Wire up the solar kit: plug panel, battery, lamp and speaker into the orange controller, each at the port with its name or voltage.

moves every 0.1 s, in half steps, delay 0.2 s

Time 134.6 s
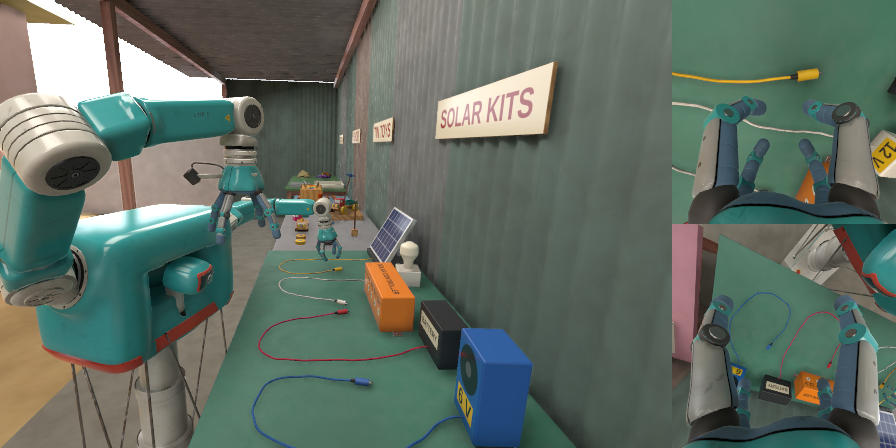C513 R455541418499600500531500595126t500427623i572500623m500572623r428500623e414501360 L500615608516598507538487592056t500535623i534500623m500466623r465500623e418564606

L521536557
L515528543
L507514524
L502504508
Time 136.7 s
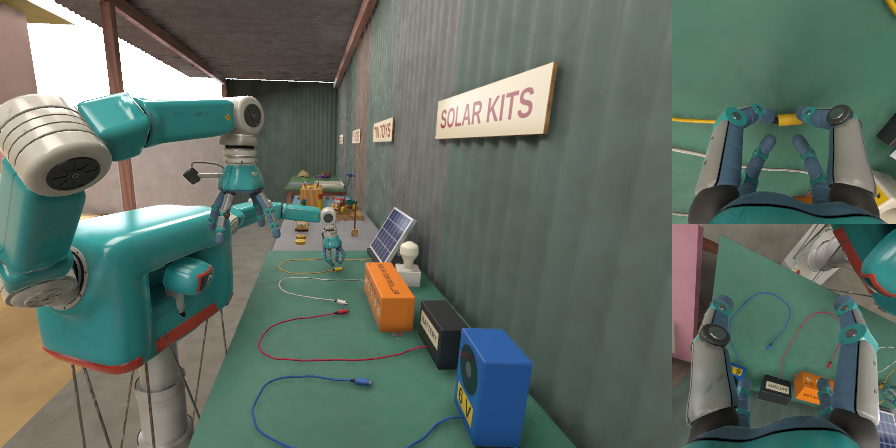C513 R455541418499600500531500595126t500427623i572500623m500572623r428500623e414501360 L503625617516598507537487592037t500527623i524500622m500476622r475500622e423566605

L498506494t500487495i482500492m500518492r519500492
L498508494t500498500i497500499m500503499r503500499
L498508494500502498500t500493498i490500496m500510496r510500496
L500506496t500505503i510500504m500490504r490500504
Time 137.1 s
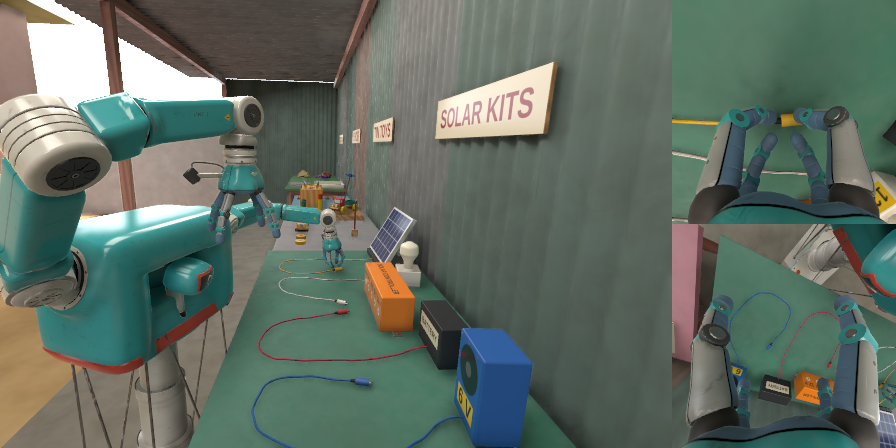C513 R455541418499600500531500595126t500427623i572500623m500572623r428500623e414501360 L503626616515599508537487592020t500519620i514500619m500486619r486500619e423566605

L498506498
L498508498
L498510498
L500508500i502500501m500498501r498500501
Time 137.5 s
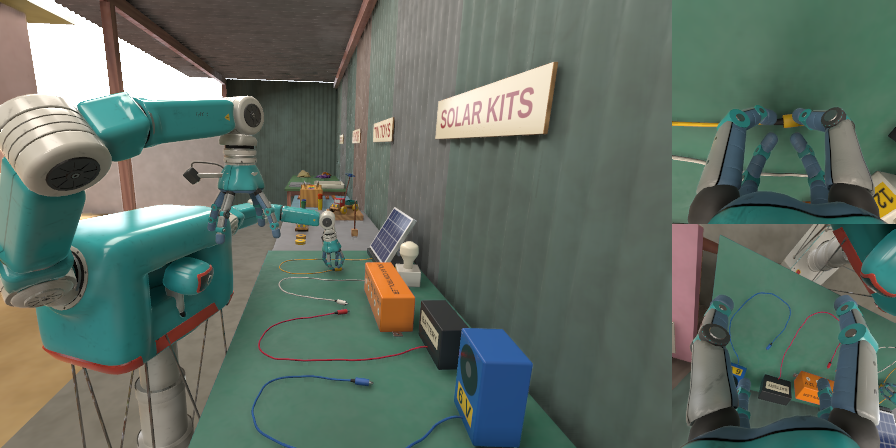C513 R455541418499600500531500595126t500427623i572500623m500572623r428500623e414501360 L503628616516598507537487592032t500523623i522500622m500478622r478500622e422567605

L500508500
L500508500
L498508500
L498498500
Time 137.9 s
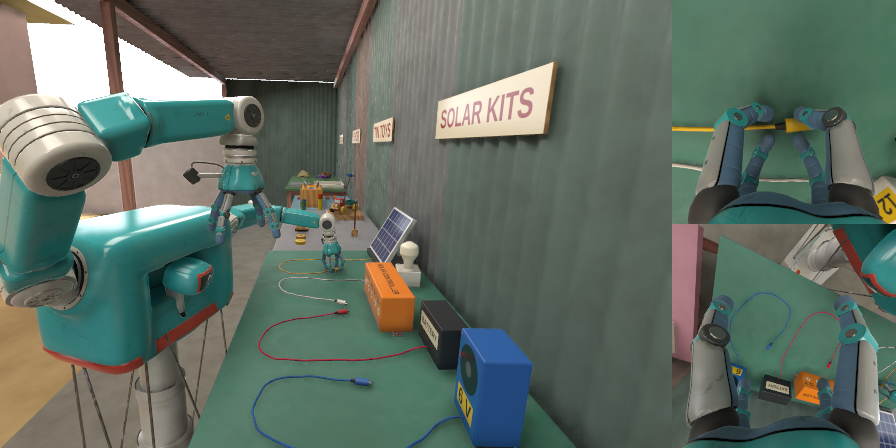C513 R455541418499600500531500595126t500427623i572500623m500572623r428500623e414501360 L503631616516598507537487592034t500524623i524500623m500476623r476500623e423568605

hold
hold
hold
hold
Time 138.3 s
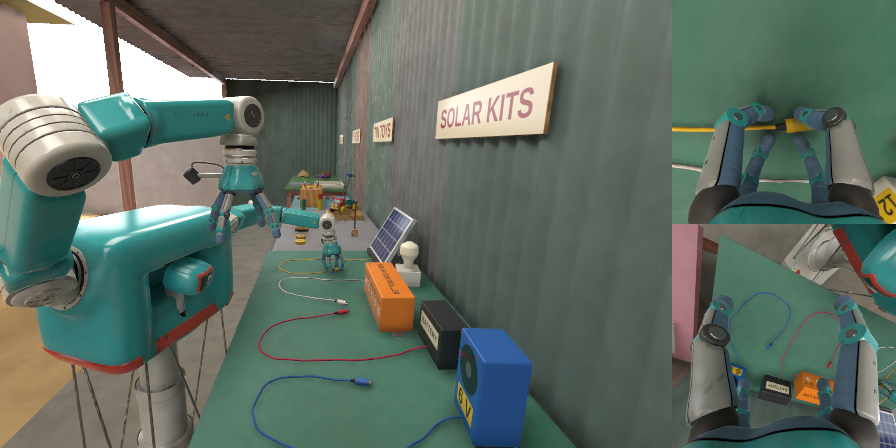C513 R455541418499600500531500595126t500427623i572500623m500572623r428500623e414501360 L503631615516598507537487592034t500524623i524500623m500476623r476500623e423568605

hold
Lt500496500i496500500m500504500r504500500
Lt500495500i495500500r505500500
Lt500495500i495500500m500505500r505500500
Lt500495500i495500500m500505500r505500500
Lt500495500i495500500m500505500r505500500
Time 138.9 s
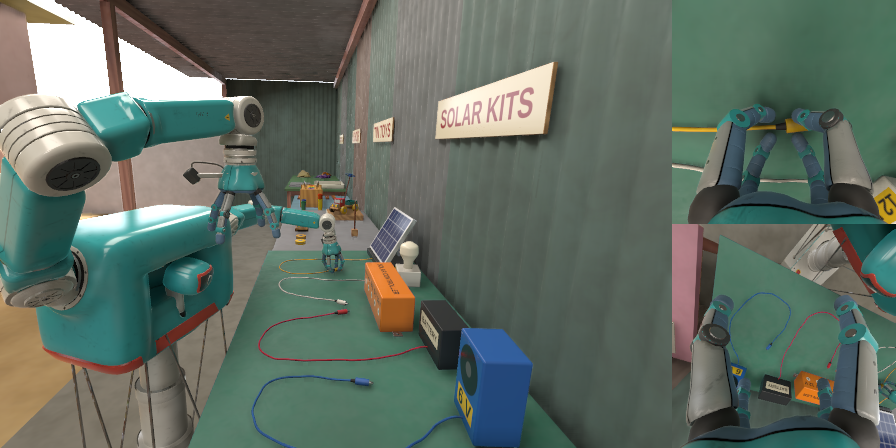C513 R455541418499600500531500595126t500427623i572500623m500572623r428500623e414501360 L503631616516598507537487592026t500519623i520500623m500480623r480500623e423568605

Lt500497500i495500500m500505500r506500500
Lt500501500i495500500m500505500r500500499
L498500500i495500500m500505500r500500499
Li495500500m500505500
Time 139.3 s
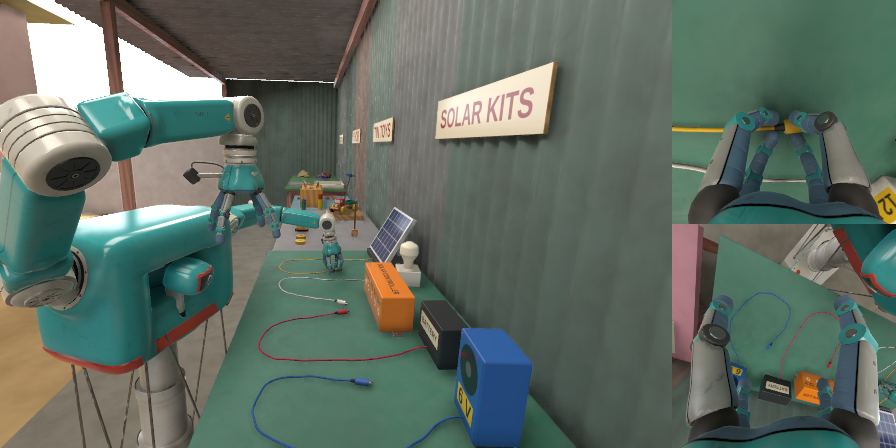C513 R455541418499600500531500595126t500427623i572500623m500572623r428500623e414501360 L503630616516598507537487592019t500518624i514500623m500486623r482500624e423568605

Li494500500m500505500
Lt500498499i498500499m500502499r502500499
Lt500488495i485500491m500515491r516500493
Lt500480489i474500481m500527481r528500484
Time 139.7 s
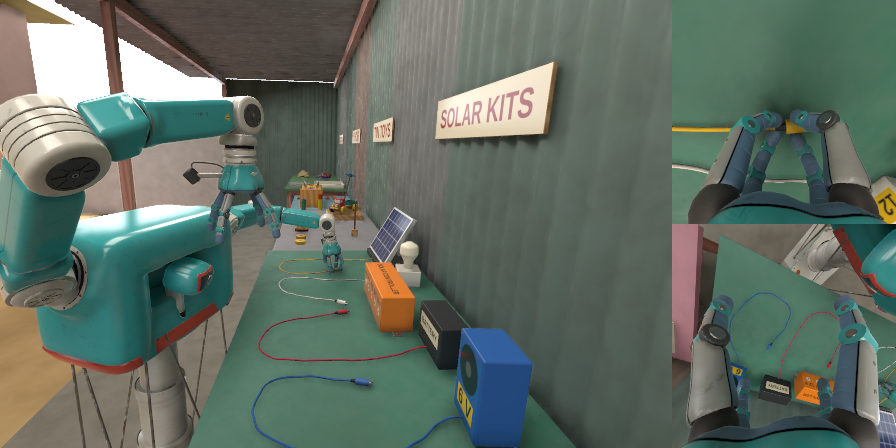C513 R455541418499600500531500595126t500427623i572500623m500572623r428500623e414501360 L503631615516598507537487592017t500518623i512500624m500488624r481500623e422568605

Lt500476484i467500473m500533473r533500476
Lt500477485i469500474m500532474r532500477
Lt500478486m500531475
hold
